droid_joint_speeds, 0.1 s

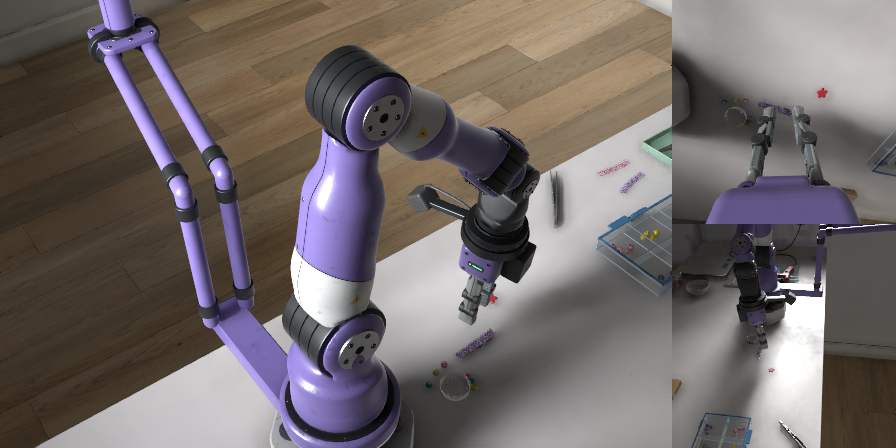R joints 0 3 137 -10 41 77, 214 38 58, -2 13 -99, 94 34 3, 21. Camera -271 -449 815, 39 62 -68, 82 -57 -5

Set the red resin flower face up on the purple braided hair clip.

[-1.07, 0.11, -0.08, 1.16, -0.18, -0.25, 0.74]
